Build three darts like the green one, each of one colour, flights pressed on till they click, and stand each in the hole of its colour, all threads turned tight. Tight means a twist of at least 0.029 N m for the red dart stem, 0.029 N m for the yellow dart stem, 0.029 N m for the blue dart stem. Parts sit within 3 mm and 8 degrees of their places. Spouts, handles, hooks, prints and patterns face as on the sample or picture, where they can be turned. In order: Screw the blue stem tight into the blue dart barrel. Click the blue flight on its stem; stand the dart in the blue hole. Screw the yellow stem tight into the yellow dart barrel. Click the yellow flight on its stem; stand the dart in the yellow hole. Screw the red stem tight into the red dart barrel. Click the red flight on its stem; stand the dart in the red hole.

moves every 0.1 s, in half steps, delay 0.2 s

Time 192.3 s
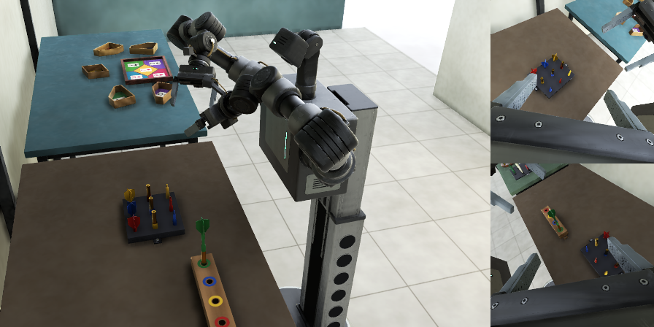C532 R466674598489561421401501514110e450653705 L477668559445566551563493577110e548628469

hold
R500496500 L500496500
R500486500e500486500 L500486500e500486500
R500472500e500472500 L500472500e500472500
R502458501e500458500 L502458501e500458500
R502448501e501452498 L502448501e502454501
R502442501e503448499 L502442501e502450501
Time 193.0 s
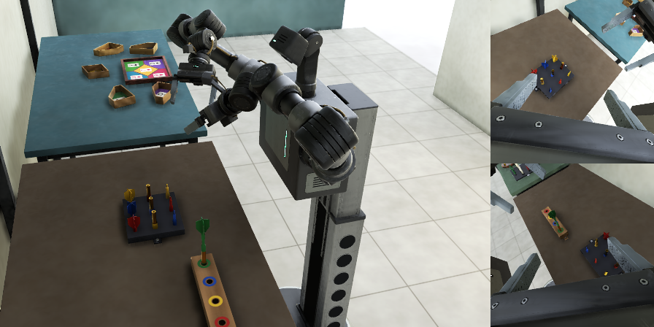C532 R466671598489561421401501514110e450650705 L477666559445566551563493577110e548625470

R500446500e501448498 L500446500e502452501
R500450500e500450500 L500450500e500452500
R500454500e500454500 L500454500e500452500
R500456500e500454500 L500456500e500454500
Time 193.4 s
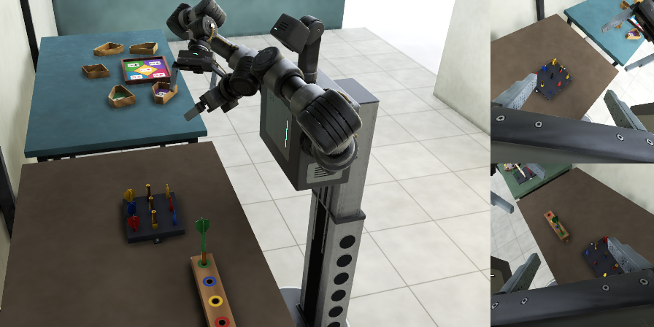C532 R466660598489561421401501514110e450638705 L477654559445566551563493577110e548614470

R500456500e500456500 L500456500e500454500
R500454500e500454500 L500454500e500454500
R500454500e500454500 L500454500e500454500
R500454500e500454500 L500454500e500454500
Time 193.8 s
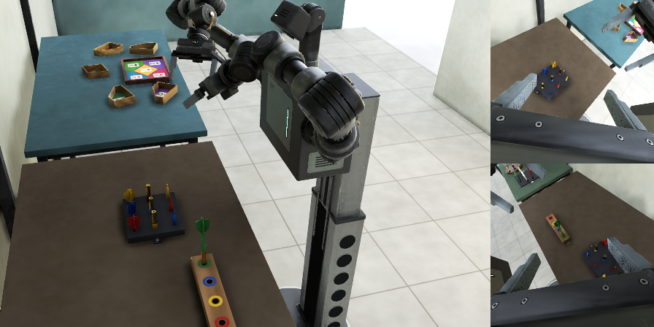C532 R466652598489561421401501514110e450631705 L477646559445566551563493577110e548607470

R500456500e500454500 L500456500e500456500
R500456500e500456500 L500456500e500456500
R500460500e500458500 L500460500e498456499
R500468500e497462501 L500470500e496460498
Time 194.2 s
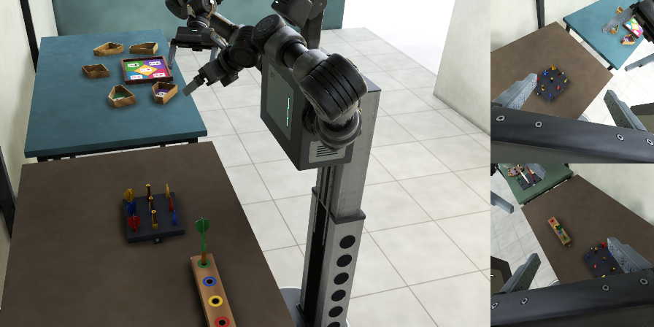C532 R466643598489561421401501514110e450622705 L477637559445566551563493577110e548598470

R502484501e497478501 L500484500e496474498
L500494500
R500500500
hold
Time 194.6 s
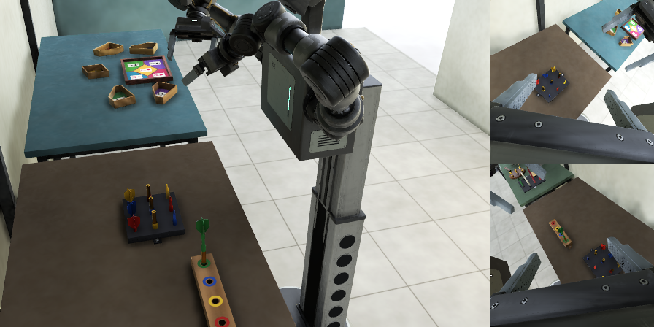C532 R466637598489561421401501514110e450615705 L477631559445566551563493577110e548590469

hold
hold
B500500498
B500500486
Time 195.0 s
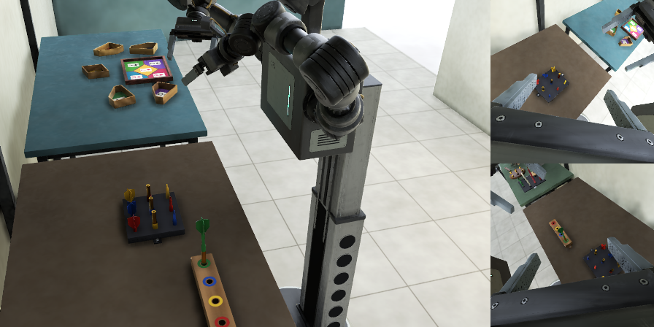C532 R466637598489561421401501514110e450615705 L477631559445566551563493577110e548590469

B500500468
L498500504 B500500450
R498500508 B500500442
B500500443
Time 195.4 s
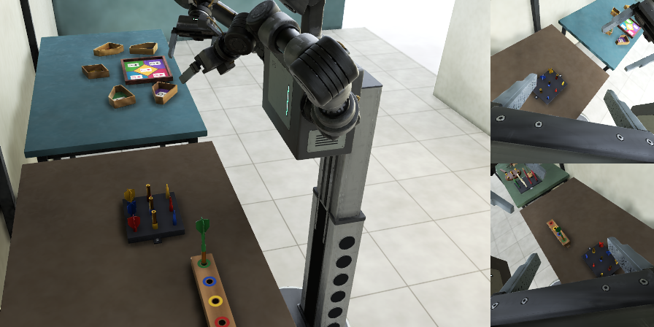C532 R466637603485561422402501520110e453615710 L475631563448566554567493574110e543590470

B500500455
B500500473
R502498490 B495500491
L503500488 B483500500
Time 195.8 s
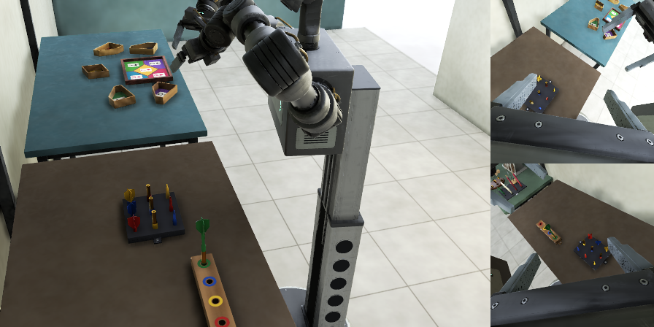C532 R466637619474561425406501534110e471615726 L469631579456566561577493563110e521590475

B468500502
B457500501
L521492507 B456500501
B466500500
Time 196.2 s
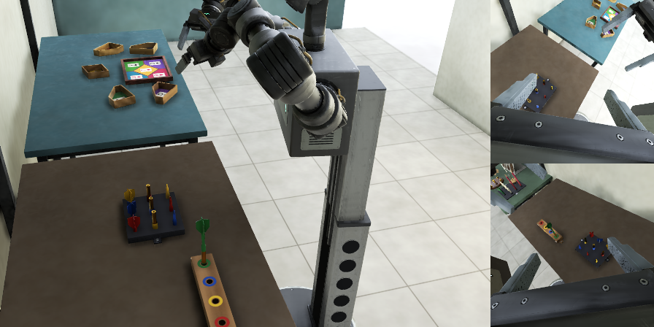C532 R475637619474561426406501534110e483615728 L478632578457566561578492563110e530590477

R499500502 B482500500
hold
hold
hold
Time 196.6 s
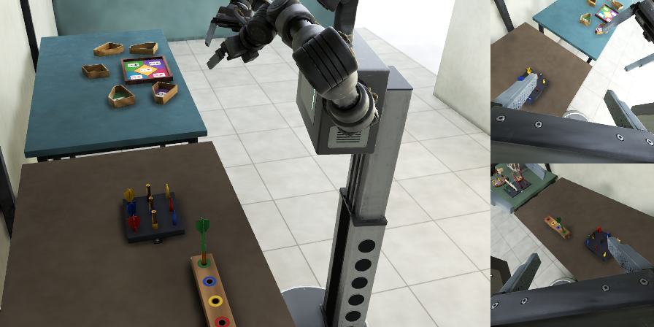C532 R489636621472560425406500535110e493615729 L493630581456566561578494563110e540590478

hold
hold
hold
hold
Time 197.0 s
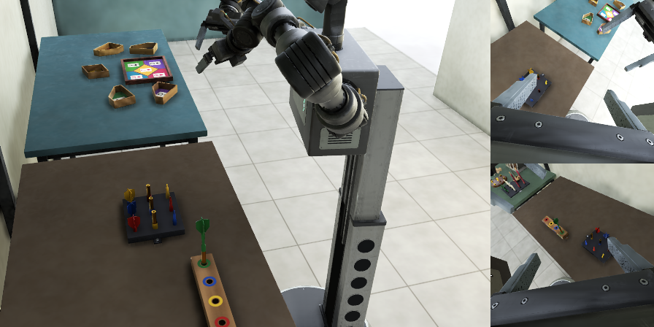C532 R485637620474561425406501534110e492615729 L488631580457566561578493563110e539590478

hold
hold
hold
R504498502 L485518495499496497460
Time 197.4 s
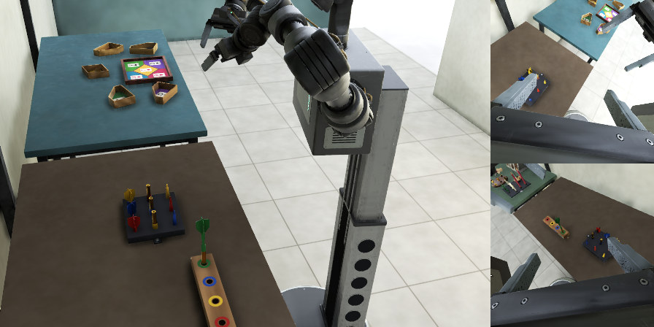C532 R486637620473561425406501534110e492615729 L489631580456566561578493563110e540590478

R509496504 L469540490498488490460
R502498505 L443572480496466474460
R492502507500502500500 L423592471494444460460
R484504510 L416606468496426452460e433480568
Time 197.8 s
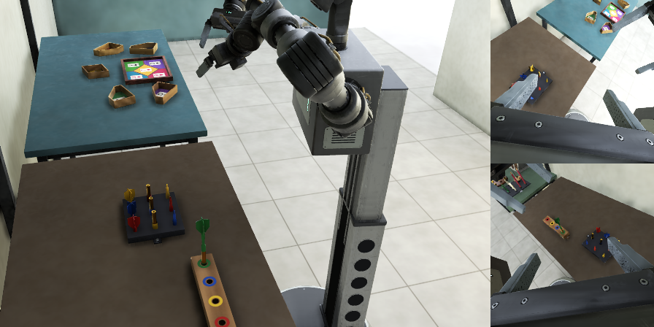C532 R487636621473561425406501534110e492615729 L483638578456570556571488570093e534591480

R487502514500502500500 L423608471495418454460e430480580
R492498516500502500500 L436610473494412460463e424486588
R496498518500504500500 L445610472495408467500e420498593
R495498515 L449616472501404474500e416514591
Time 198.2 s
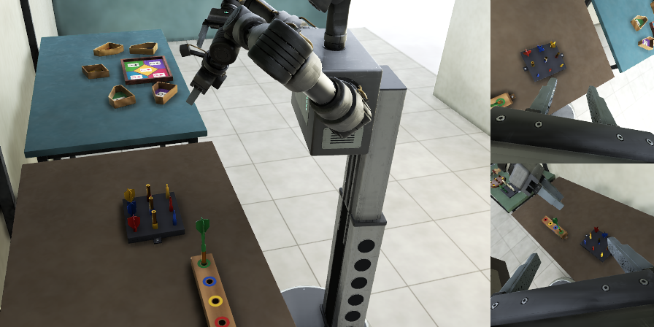C532 R484637623472561426407501536110e493616731 L468659572458585531521476595035e520589494

R491500514500504500500 L450620475507402479500e417534580
R488500512 L452626480519402482500e420558554
R487500514500502500500 L457630484529404485500e426580527
R491500514500502500500 L466632487532404479500e430592514
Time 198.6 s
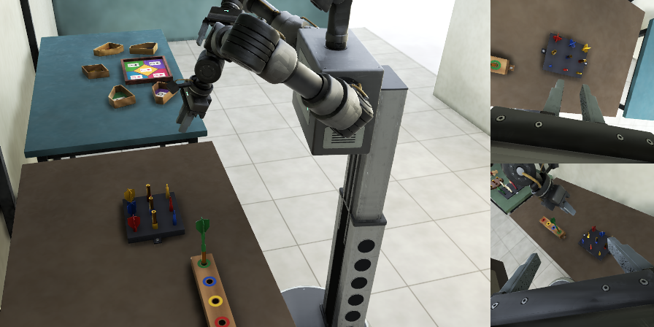C532 R483637626470561426408501538110e495618733 L458682568460591508455473585027e504595509

R493500515500504500500 L477634487531402470500e434602514
R496500514 L484634491526400463500e440602521
R493500515500502500500 L490636493518400460500e445606528
R494498513500502500500 L495632496511400461500e451610535
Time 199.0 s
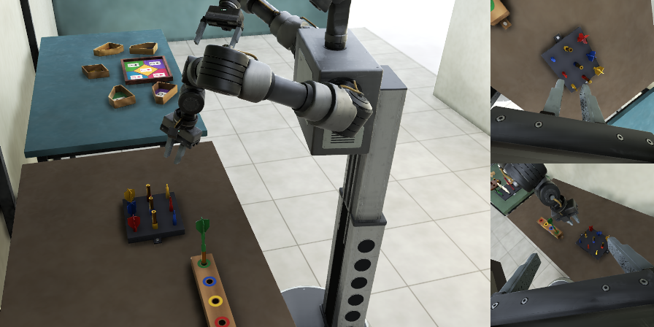C532 R481637629469561427408501540110e497619736 L453709565474597504409474532027e491614512

R495500511 L500630496506406463500e459610536
R497500505 L502614496502426472500e471596530
R499498502 L502590496500454485500e481574527
L503562499500478496500
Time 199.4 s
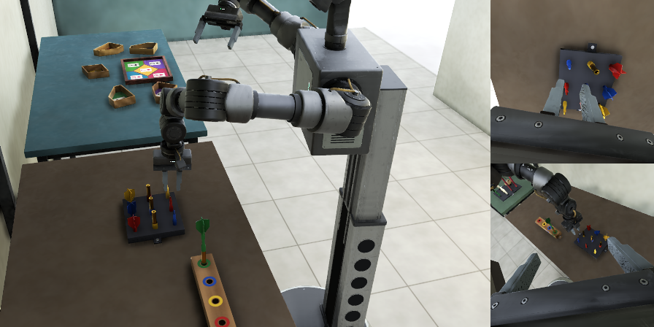C532 R480637631468561427409501541110e498620737 L452734565498600500404498472027e483635519

L503538499500492500500
L502518501
hold
hold
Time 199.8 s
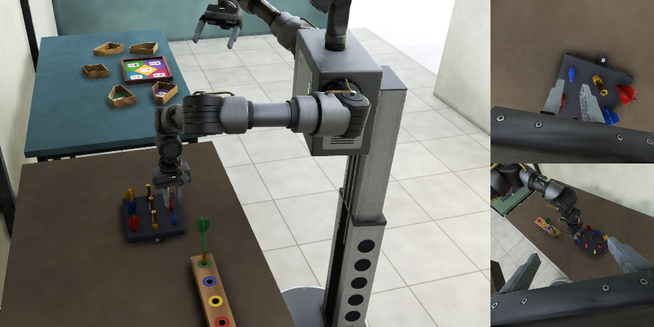C532 R480636631468561427409501541110e498620737 L452743564500600500408500462027e482642521

hold
hold
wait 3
R502500501
hold
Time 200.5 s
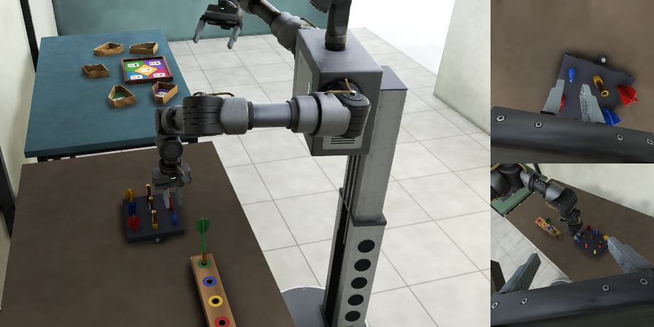C532 R480637631468561427409501541110e498620737 L452744564500600500407500462027e482642521

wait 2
L502520501
L502542501
L502554501
L500548500
L500536500
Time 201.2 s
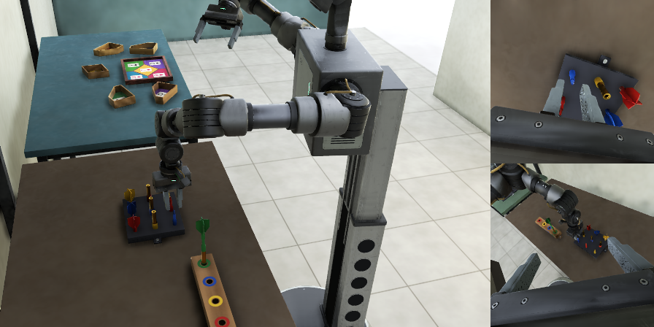C532 R480637631468561427409501541110e498620738 L452749565500600500407500462027e481647522

L503528499
hold
L502506501
hold
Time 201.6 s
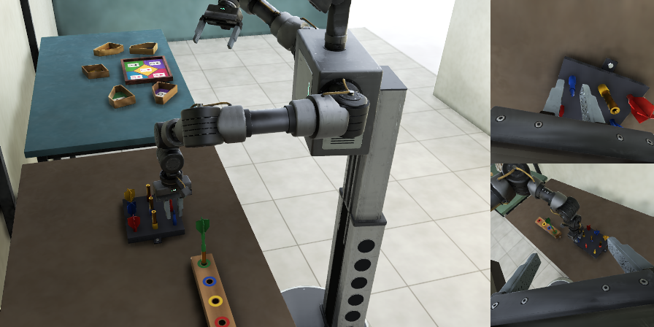C532 R480637631468561427409501541110e498620738 L452756565500600500407500462027e481652522

L500500500
hold
L501500498500500500473
R501500498
L500500500
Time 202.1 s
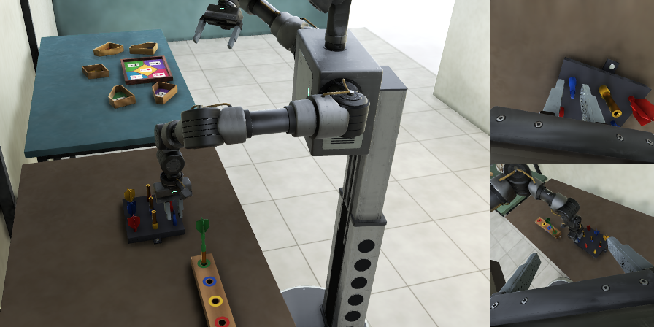C532 R480637631468561427409501541110e498620738 L452756565500600500407500462027e481652522

hold
hold
hold
L500490500500494500500
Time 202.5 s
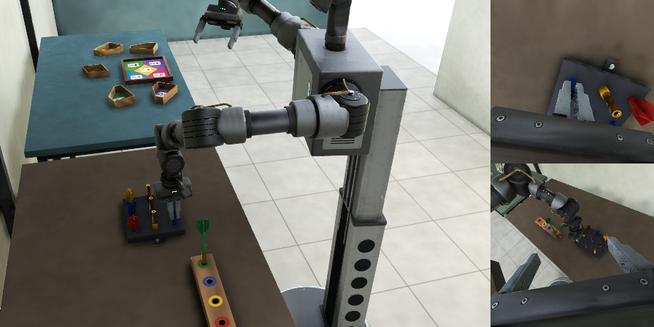C532 R480637631468561427409501541110e498620737 L452756565500600500407500462007e481652523

L500472500500486500500
L497452501500462500500e502470492
L496440505500432500500e502470490
L485430509500402500500e502470496
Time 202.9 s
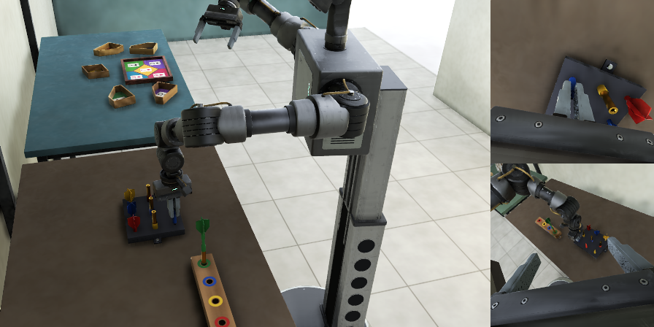C532 R480637631468561427409501541110e498620737 L452753565500600500410500457007e481650522

L475430517500384500500
L459434527500374500500
L447448535501372498500
L440464539500378500500
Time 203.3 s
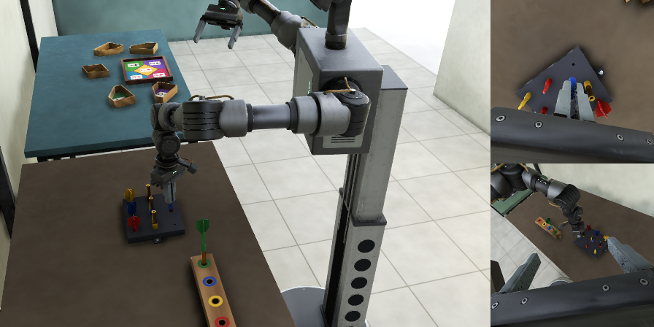C532 R480637631468561427409501541110e498619738 L449739567499600500457500410007e481645521

L440476540500386500500
L446488537500410500500
L453494529500440500500
L469498519499468502500
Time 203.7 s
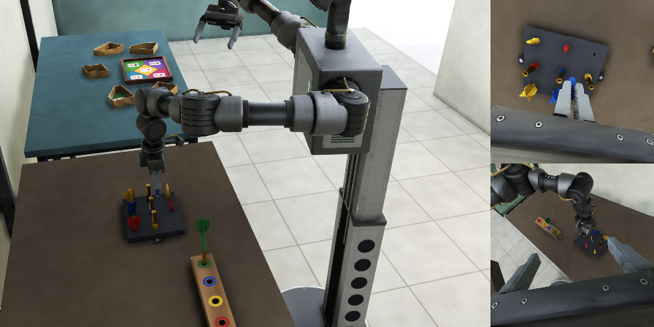C532 R480637631468561427409501541110e498620738 L437732574500600500536500407007e479646532

hold
hold
hold
hold
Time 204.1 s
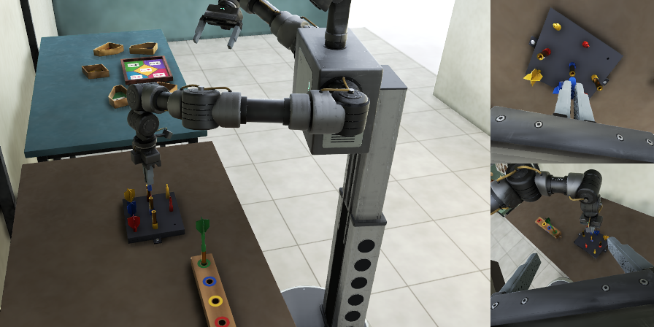C532 R480637631468561427409501541110e498620738 L432732578500600500554500416007e478648542

hold
L499514502
L499528502501500498500
L500534500
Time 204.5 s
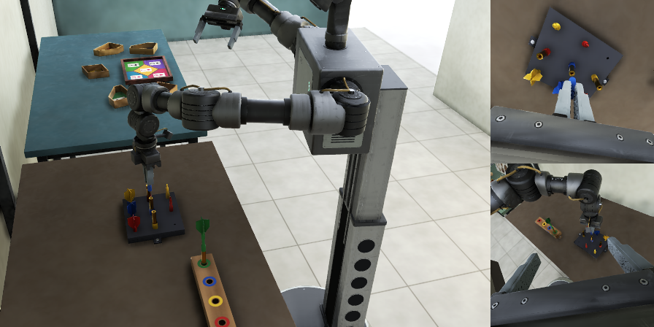C532 R480637631468561427409501541110e498620738 L432732578500600500554500416007e478648542

L498526499
L500520500
L500516500500508500500
L500514500500548500500
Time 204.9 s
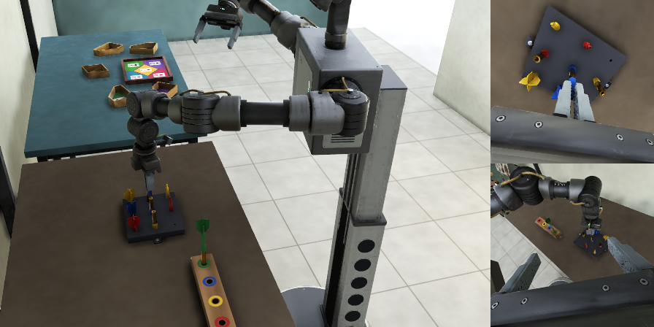C532 R480637631468561427409501541110e498620738 L432738578501600500554500416007e478652543

L500514500500592500500
L500514500500622500500
L498514499500630500500
L498514499500630500500
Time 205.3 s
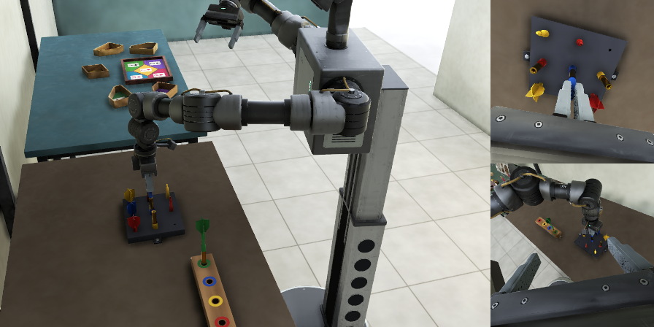C532 R481636631468561427409501541110e498619738 L432739578500600500518500402007e478652544

L498514499500628500500
L498514499500628500500e499474506
L498514499500630500500
L498514499500630500500
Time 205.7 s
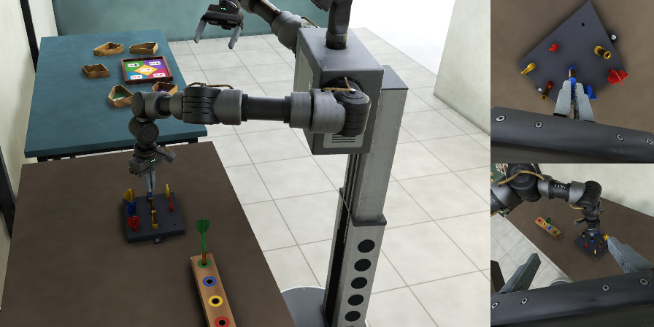C532 R481637631468561427409501541110e498620738 L432739578500600500437500422007e478647545

L498514499500630500500e501500503
L498514499500630500500e499508497
L500514500500630500500e498508495
L500514500500628500500e499508497
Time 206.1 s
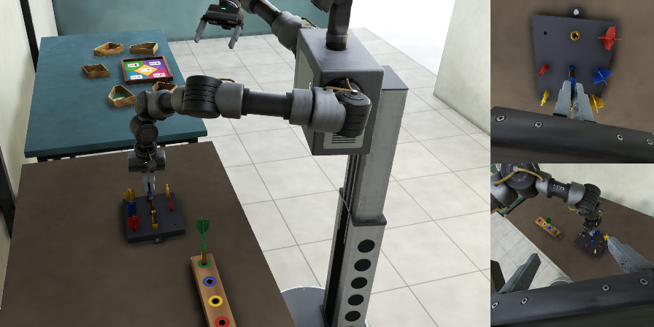C532 R481637631468561427409501541110e498620737 L432739578500600499400500498007e479642547

L499514502500628500500e497508497
L499514502500630500500e499506497
L499514502500630500500e499504497
L500514500500628500500e500508496
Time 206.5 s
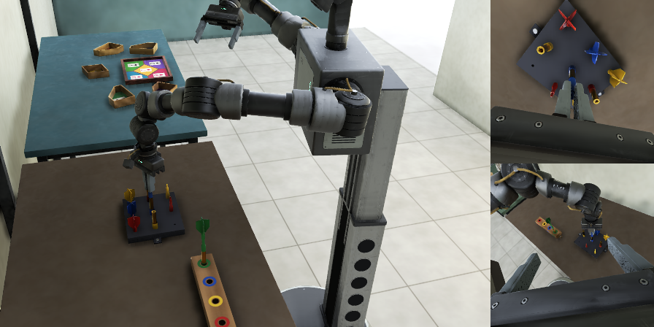C532 R481636631468561427409501541110e498620738 L432739578500600499442500581007e479643547

L500514500501630498500e499510497
L500514500501630498500e499510497
L499514502501628498500e498506499
L500514500500628500500e499506497
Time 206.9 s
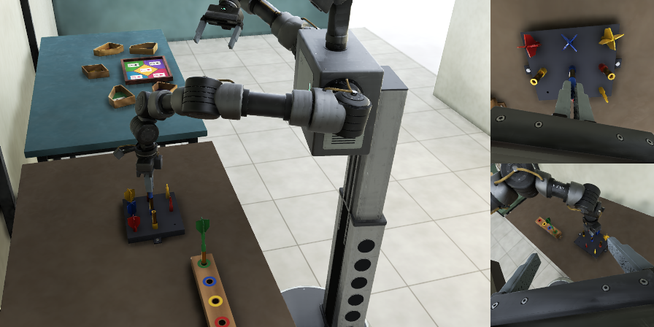C532 R480636631468561427409501541110e498620737 L432739578500600500523500597007e479643546

L500514500500630500500e499508497
L500514500501630498500e497506497
L500514500501628498500e498504499
L500514500501628498500e498506499
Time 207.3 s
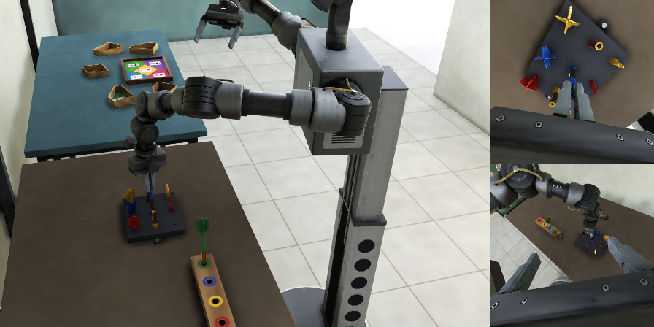C532 R481636631468561427409501541110e498620737 L432739578499600500589501546007e479643546

L500514500501628498500e499510502
L500514500500630500500e501502507
L500514500500630500500
L500514500500630500500
